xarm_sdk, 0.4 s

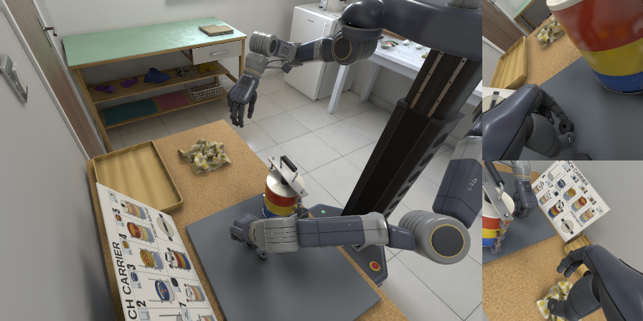R 417 -289 227, 0 0 -100, 90 44 0, 44, tips 16 17 125, 24 76 126, 6 77 126, -10 40 66, -22 39 59. L 563 9 28, 0 0 -100, -10 100 0, 10, tips 15 -27 124, 16 -59 125, 6 -44 70, -10 -40 62, -21 -39 56. Base. Camera 782 318 707, -37 -62 -69, -87 49 2
right.set_servo_cartesian([416.6, -288.7, 226.8, -179.9, 0.2, 116.1])
right.set_gripper_position(393)
right.move_thumb(15.5, 16.9, 124.8)
right.move_index(23.7, 75.9, 125.5)
right.move_middle(6.1, 76.7, 126.0)
right.move_ring(-9.8, 40.1, 66.3)
right.move_little(-21.6, 39.4, 59.0)
left.set_servo_cartesian([563.0, 9.3, 27.8, 179.8, 0.0, -174.4])
left.set_gripper_position(88)
left.move_thumb(15.1, -26.7, 124.0)
left.move_index(15.9, -59.5, 124.9)
left.move_middle(6.5, -43.7, 70.3)
left.move_ring(-9.7, -40.1, 62.1)
left.move_little(-20.8, -39.4, 56.3)
base.move(0.0, 0.0, 0.0)

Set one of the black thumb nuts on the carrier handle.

right.set_servo_cartesian([416.6, -288.6, 226.8, -179.9, 0.2, 116.1])
right.move_thumb(15.4, 17.0, 124.8)
right.move_index(23.7, 75.4, 125.5)
right.move_little(-21.4, 39.5, 59.1)
left.set_servo_cartesian([559.7, 6.0, 77.8, 179.8, 0.0, -172.4])
left.set_gripper_position(0)
left.move_thumb(15.9, -38.3, 121.4)
left.move_index(17.6, -48.3, 121.2)
left.move_middle(6.5, -43.8, 66.2)
left.move_ring(-9.6, -40.1, 58.1)
left.move_little(-20.8, -40.0, 53.1)
